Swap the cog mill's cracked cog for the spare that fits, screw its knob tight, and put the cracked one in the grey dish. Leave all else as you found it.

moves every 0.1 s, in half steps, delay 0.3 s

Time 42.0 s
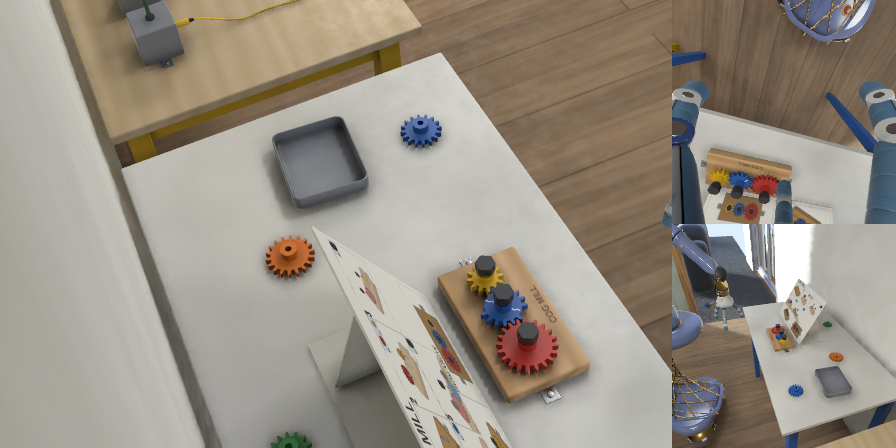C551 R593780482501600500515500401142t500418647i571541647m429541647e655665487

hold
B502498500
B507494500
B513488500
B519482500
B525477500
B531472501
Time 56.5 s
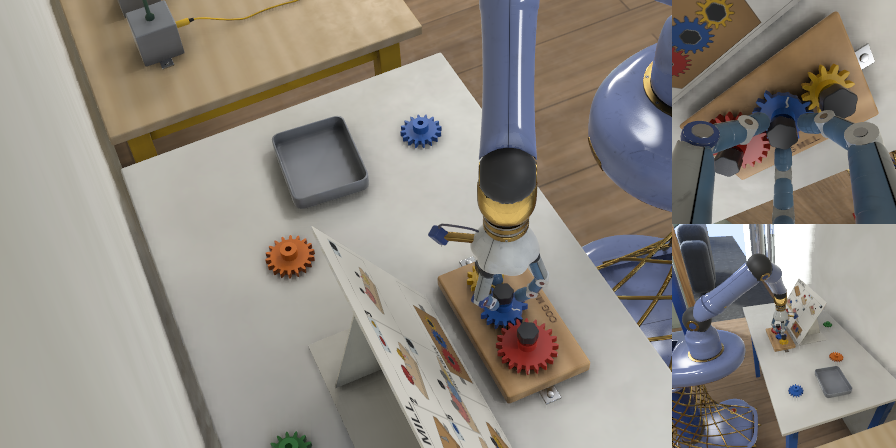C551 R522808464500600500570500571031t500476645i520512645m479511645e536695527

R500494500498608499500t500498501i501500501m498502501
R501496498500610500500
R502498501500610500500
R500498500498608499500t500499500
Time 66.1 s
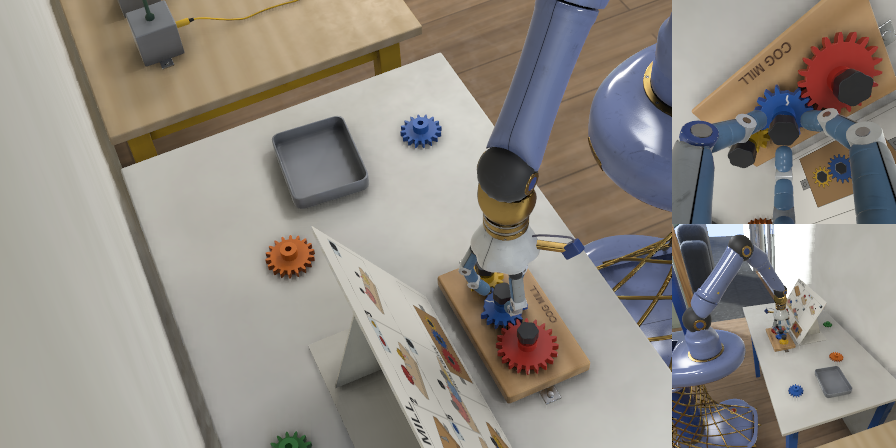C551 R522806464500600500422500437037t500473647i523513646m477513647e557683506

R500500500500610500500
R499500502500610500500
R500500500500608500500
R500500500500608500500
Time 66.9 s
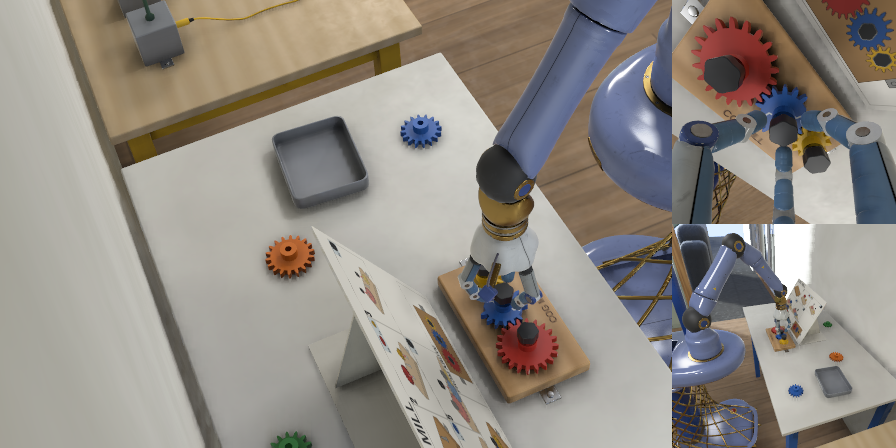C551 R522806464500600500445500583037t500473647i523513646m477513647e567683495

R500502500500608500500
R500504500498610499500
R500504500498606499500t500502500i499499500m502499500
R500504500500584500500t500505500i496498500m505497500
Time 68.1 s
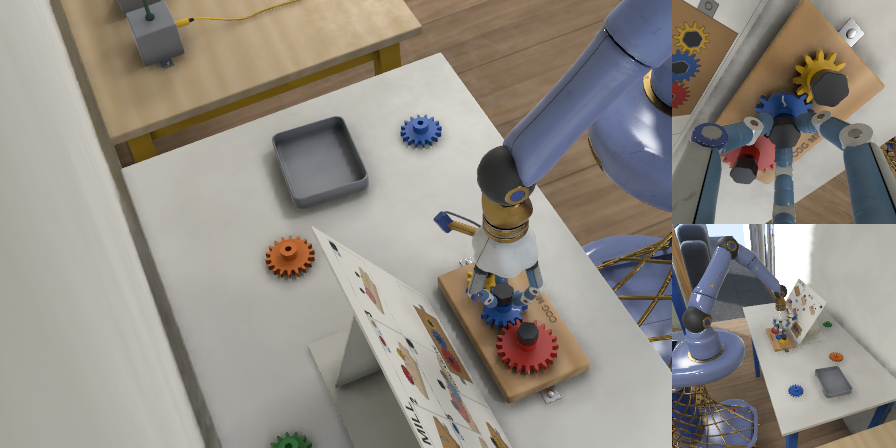C551 R522807464500600500586500551025t500480647i518511647m482510647e577688483

hold
R499498502i482489490
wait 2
R499498502500476500500
R499498502500450500500
R499498502500424500500
R499498502500402500500
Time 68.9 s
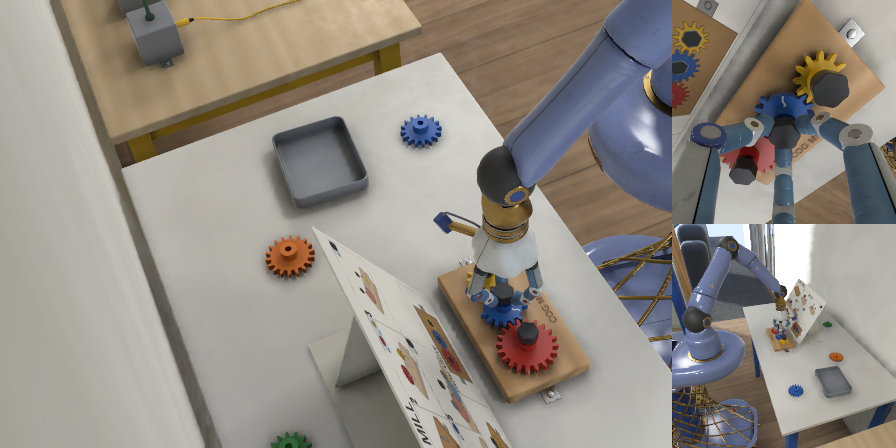C551 R522807464500600500586500552023t500481646i517510646m483509646e577688483

R499498502500392500500
R499498502500390500500
R499498502500390500500
R499498502499392502500
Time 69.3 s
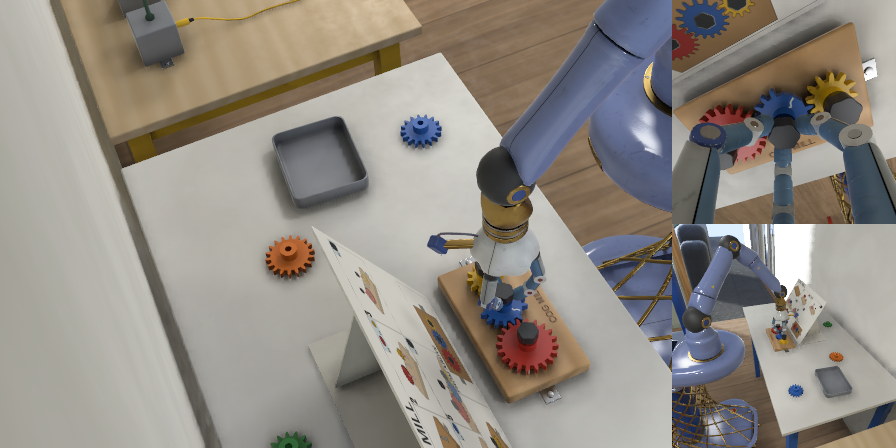C551 R522807464500600500547500588023t500481646i517511646m483509646e573686487

R499498502499392502500t500515493i483489490m521491488
R499498502502390501500
R500498500502392501500
R500498500500392500500
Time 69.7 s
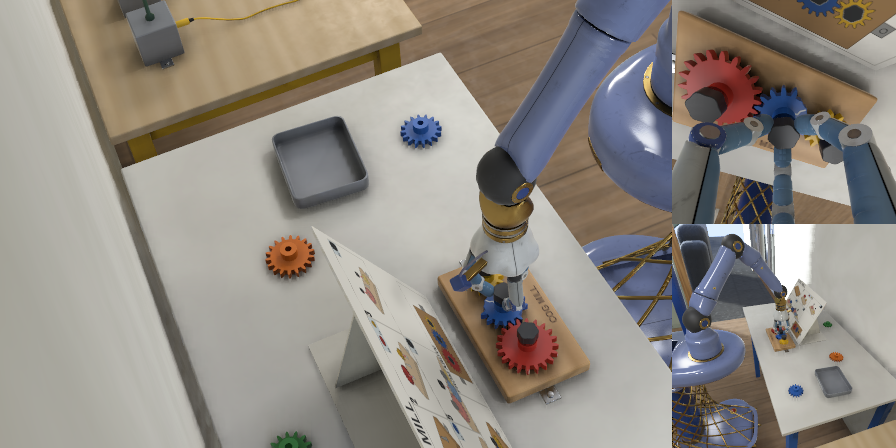C551 R522807464500600500467500594023t500480646i516510646m483508646e568684493

R500498500500392500500
R499498502500392500500
R500498500500392500500
R500498500502392501500
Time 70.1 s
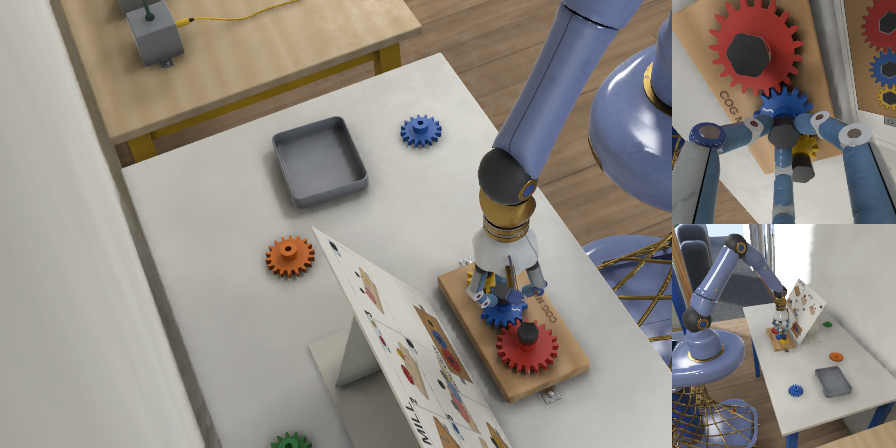C551 R522807464500600500408500539023t500480646i517510646m483509646e563683498

R500498500502392501500
R500498500500392500500
R500498500500390500500
R500498500502392501500
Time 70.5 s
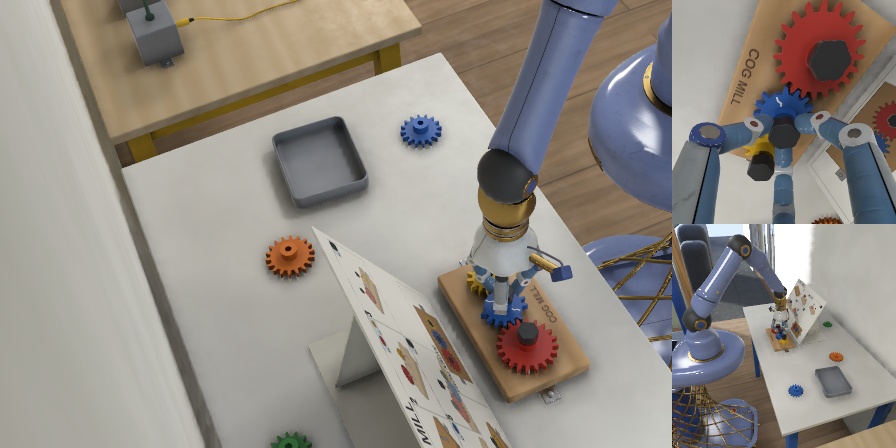C551 R522807464499600500409499459023t500480646i517510646m484509646e558683504

R500498500502392501500
R500498500502392501500
R500498500500394500500
R502498501500392500500
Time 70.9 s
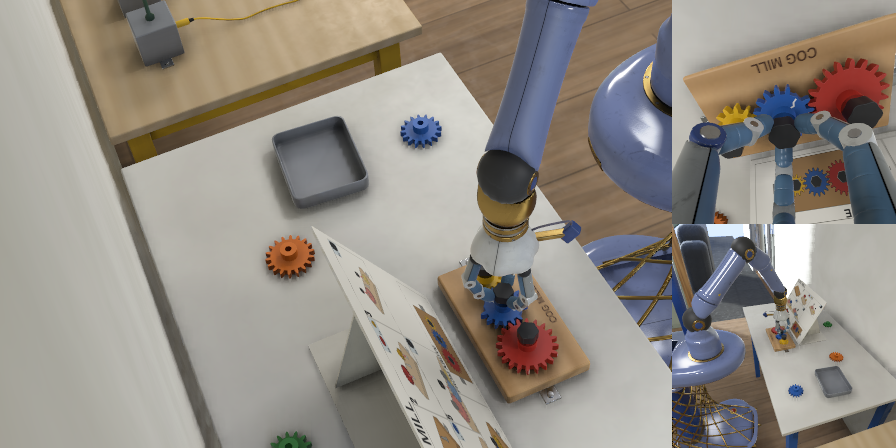C551 R522807464499600500469500405023t500480646i517510646m484509646e553684509

R501498503502392501500
R502498501502392501500
R502498501502392501500
R499498502500392500500
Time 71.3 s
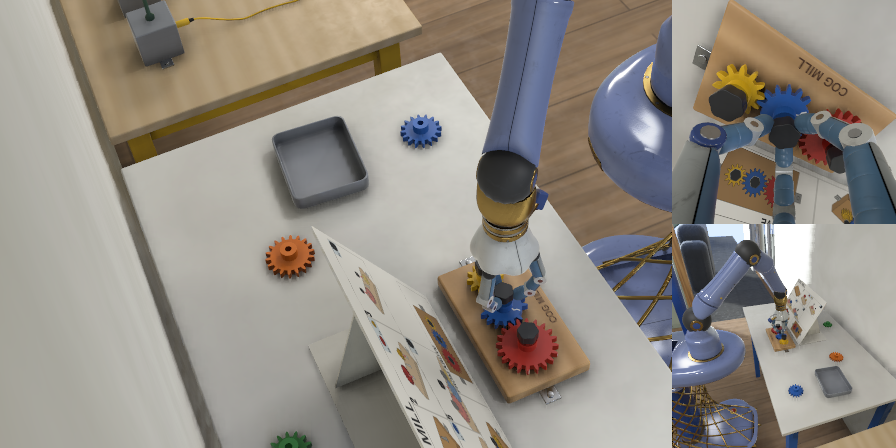C551 R522807464500600500548500412023t500481646i517510646m484510646e548686515

R501498503500392500500
R501498503502392501500
R499498502502392501500m520489488
R499498502500396500500t500511495i486492493m515491492
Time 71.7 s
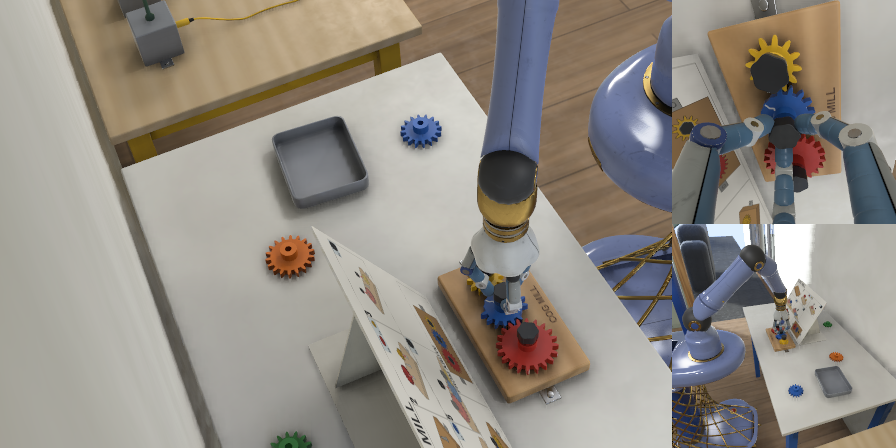C551 R522807464500600500597500476023t500481646i517510646m484509646e542689521

R499498502500416500500t500504499i495497498m505497498
R499498502500438500500t500499500i501500500m500501500
R500498500500466500500t500499500m500501500
Rt500498500i502500500m500501500
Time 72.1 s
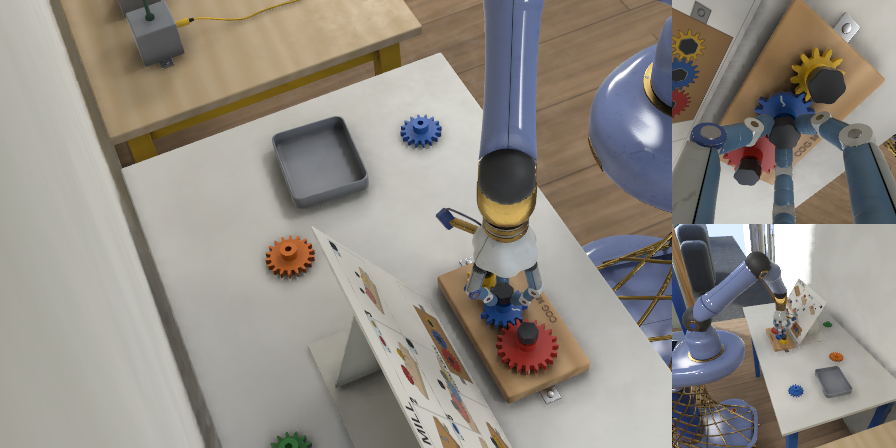C551 R522807464500600500584500554023t500481646i517511646m483509646e537694526

Rt500498499i502500499m499501499
Rt500496499i504501499m498503499
Rt500497500i503501500m498503499
Rm499502500
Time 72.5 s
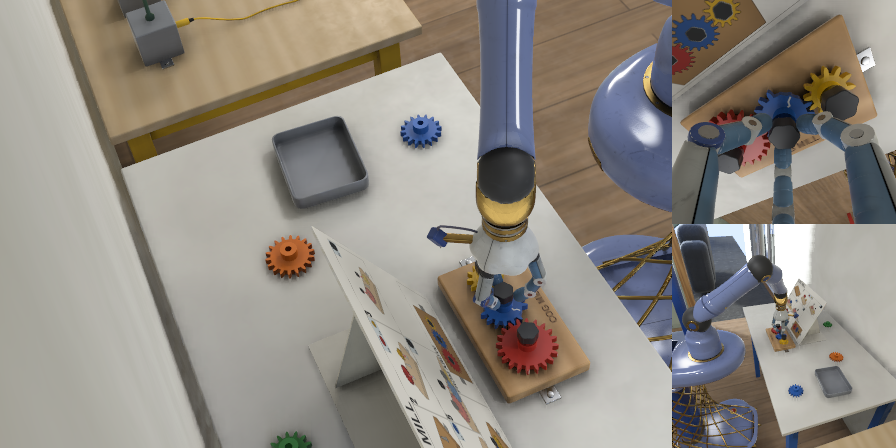C551 R522807464500600500565500576027t500478646i518512646m480510647e535696528

R500500500500510500500t500499501m498501501e499500502
R500498500500532500500t500499501i501501501e504494498
R500496500500560500500t500499500
R502496501500586500500t500499500i501501501
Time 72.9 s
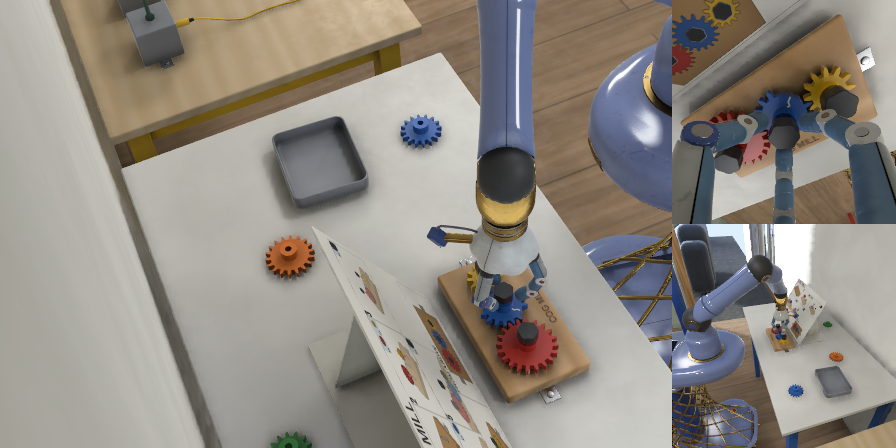C551 R522807464500600500565500576034t500475646i521513646m479513646e535696528

R502496501500602500500i501500500
R500496500498608499500
R500496500498610499500
R499496502500610500500
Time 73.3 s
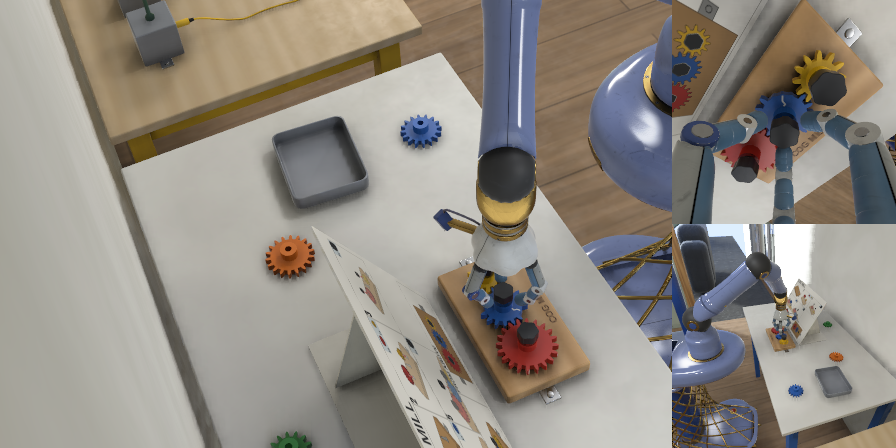C551 R522807464500600500591500542036t500474646i522514647m477513647e538693526

R500498500500608500500
R500500500498608499500
R500500500498610499500
R500498500498610499500
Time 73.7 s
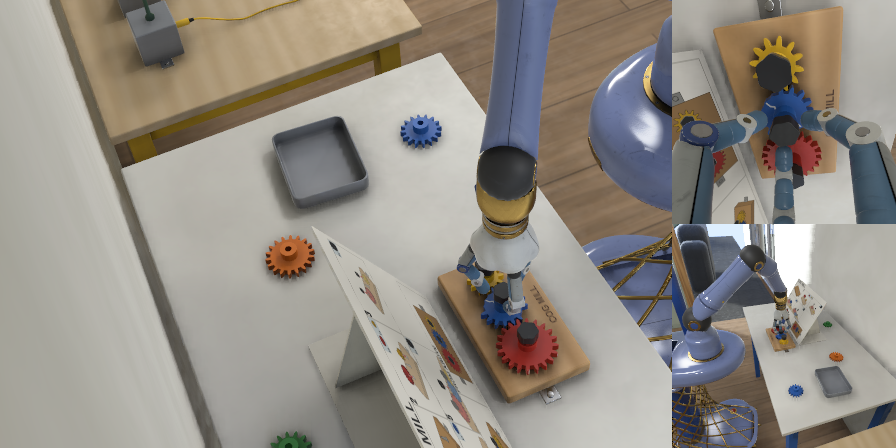C551 R522806464500600500592500461037t500473646i523513646m477513647e544688520

R500498500501608498500
R502500501501608498500
R500500500500608500500
R500498500498610499500
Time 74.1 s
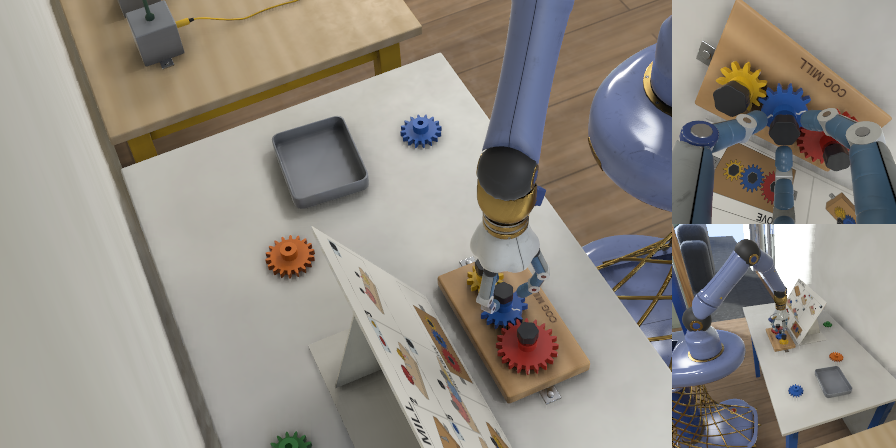C551 R522806464500600499533500406037t500473646i523513646m477513647e549685515

R500498500498610499500
R500500500500608500500
R500500500500608500500
R500500500500608500500
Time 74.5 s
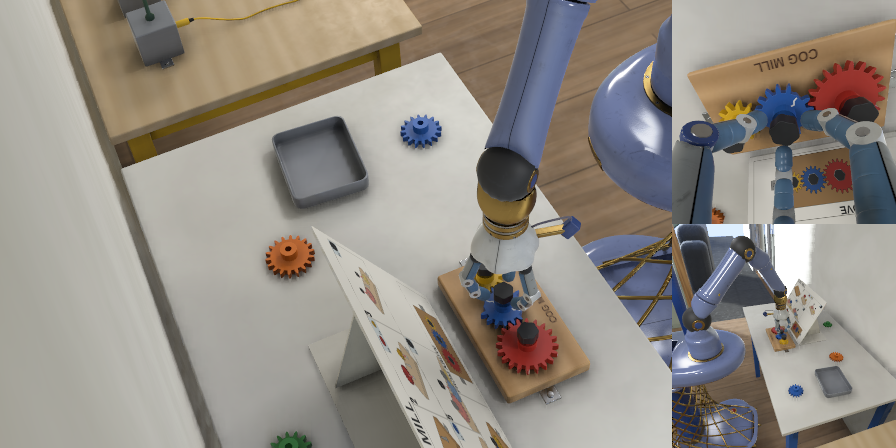C551 R522806464500600500452500412037t500473646i523513646m477513647e555683509

R499500502498608499500
R500500500498608499500
R500498500500608500500
R500498500500608500500
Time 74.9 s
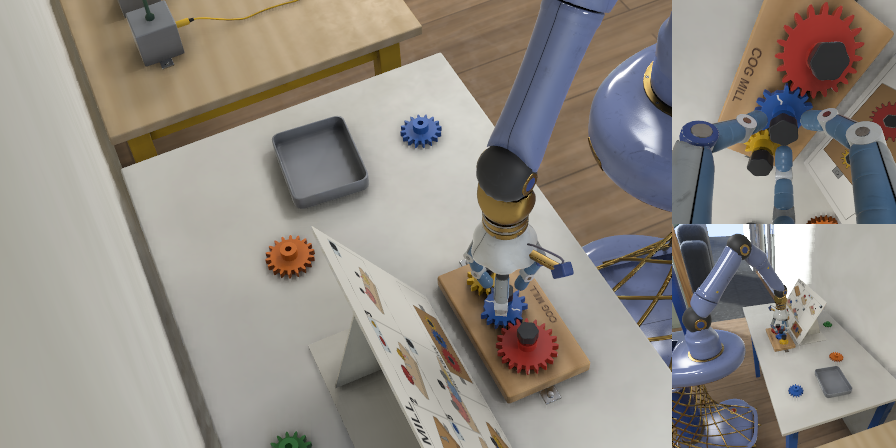C551 R522806464500600500403500476037t500473646i523513646m477513647e560682503

R502500501500610500500
R502500501500610500500
R500500500500608500500
R500500500500608500500
